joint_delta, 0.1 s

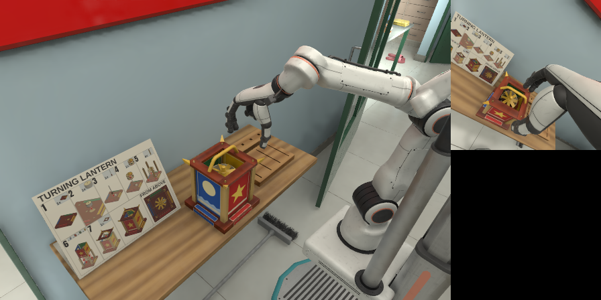R joints -52 -15 91 -54 91 20, 402 300 391, 2 2 -100, 100 9 3, 100, tips 21 6 177, 34 127 178, 9 127 178, -14 57 94, -30 55 84. Torso joints 389. Base. Camera -145 899 948, 58 -54 -61, -66 -75 3

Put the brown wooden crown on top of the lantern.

done
